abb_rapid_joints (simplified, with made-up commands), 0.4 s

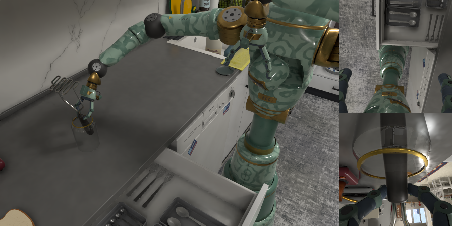R joints 63 80 -89 63 144 -29 -153, 422 -508 328, 71 13 -69, -18 98 0, 14, tips 0 -11 95, 0 14 96. L joints 126 19 -89 98 -55 97 -8, 303 -14 614, 0 0 -100, 0 -100 0, 83, tips 0 50 96, 0 -49 97. Torso joints 533. Camera 837 151 912, -64 -45 -62, -57 82 0
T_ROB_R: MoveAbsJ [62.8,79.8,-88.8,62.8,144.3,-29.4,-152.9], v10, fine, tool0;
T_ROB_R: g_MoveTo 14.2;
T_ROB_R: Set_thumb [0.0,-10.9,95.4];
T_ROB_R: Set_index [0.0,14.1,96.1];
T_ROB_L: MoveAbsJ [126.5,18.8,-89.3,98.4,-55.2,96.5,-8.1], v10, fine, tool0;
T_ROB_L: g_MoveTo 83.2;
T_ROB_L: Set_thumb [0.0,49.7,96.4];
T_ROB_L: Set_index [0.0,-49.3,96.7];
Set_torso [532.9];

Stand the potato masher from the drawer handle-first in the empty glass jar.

T_ROB_R: MoveAbsJ [61.3,79.4,-88.2,62.1,146.1,-29.1,-154.8], v20, fine, tool0;
T_ROB_R: g_MoveTo 0.0;
T_ROB_R: Set_thumb [0.0,11.1,82.4];
T_ROB_R: Set_index [0.0,-19.9,71.1];
